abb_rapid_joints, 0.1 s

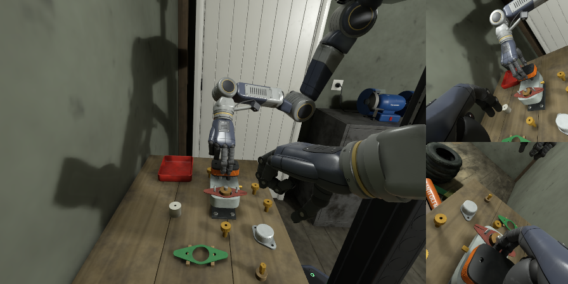R joints 8 23 -23 76 44 -86 -73, 455 -44 114, 0 0 -100, 4 100 0, 53, tips 15 13 125, 24 81 125, 6 81 125, -9 41 58, -21 40 53. L joints -82 -57 79 101 106 -58 -69, 398 246 222, 16 -27 -95, -47 82 -31, 55, tips 15 -12 124, 24 -82 125, 6 -82 126, -10 -40 66, -21 -39 60. Torso joints 780. Base. Camera 534 518 430, -6 -92 -39, -100 4 6
T_ROB_R: MoveAbsJ [8.3,22.7,-22.6,75.8,44.1,-85.9,-73.4], vmax, fine, tool0;
T_ROB_R: g_MoveTo 53.2;
T_ROB_R: Set_thumb [15.1,12.6,124.5];
T_ROB_R: Set_index [23.9,80.8,125.4];
T_ROB_R: Set_middle [6.0,80.7,124.9];
T_ROB_R: Set_ring [-9.4,40.9,57.8];
T_ROB_R: Set_little [-21.3,40.3,52.5];
T_ROB_L: MoveAbsJ [-82.3,-57.0,78.6,101.0,105.8,-57.6,-69.4], vmax, fine, tool0;
T_ROB_L: g_MoveTo 54.8;
T_ROB_L: Set_thumb [14.7,-11.8,124.2];
T_ROB_L: Set_index [24.0,-81.5,125.2];
T_ROB_L: Set_middle [6.4,-81.8,125.6];
T_ROB_L: Set_ring [-9.6,-40.1,65.9];
T_ROB_L: Set_little [-21.0,-38.8,59.7];
Set_torso [779.8];
Set_base [0.0,0.0,0.0];

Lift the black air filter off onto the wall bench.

T_ROB_R: MoveAbsJ [8.4,23.9,-22.3,79.2,44.3,-89.5,-70.5], vmax, fine, tool0;
T_ROB_R: g_MoveTo 38.4;
T_ROB_R: Set_thumb [15.3,26.5,123.2];
T_ROB_R: Set_index [23.5,75.8,124.6];
T_ROB_R: Set_middle [5.9,74.3,123.7];
T_ROB_R: Set_ring [-10.0,41.4,56.7];
T_ROB_R: Set_little [-21.2,40.8,52.0];
T_ROB_L: g_MoveTo 55.2;
T_ROB_L: Set_index [24.0,-81.7,125.2];
T_ROB_L: Set_middle [6.4,-82.0,125.6];
T_ROB_L: Set_ring [-9.7,-40.9,65.8];
T_ROB_L: Set_little [-20.7,-38.8,59.8];
Set_base [0.0,-0.2,0.0];
